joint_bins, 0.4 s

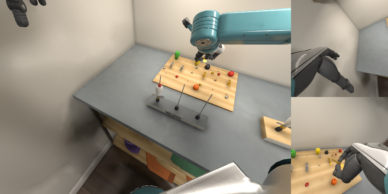R joints 120 60 -114 116 59 -105 152, 508 -406 1011, 37 -8 -92, -8 -100 6, 2, tips 18 34 107, 19 56 108, 6 45 63. L joints 120 19 -63 93 71 -115 58, 500 92 1245, 3 14 -99, -100 6 -2, 96, tips 15 12 123, 21 -106 124, 4 -106 125. Torso joints 270. Base. Head -19 50. Camera 155 -25 1320, 60 -21 -77, -33 -95 0

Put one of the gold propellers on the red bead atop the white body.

142 126 133 160 131 140 106 0 128 128 128 128 128 128 128 128 128 128 128 128 128 128 128 128 255 128 128 128 128 128 128 128 128 128 129 128 128 128 128 128
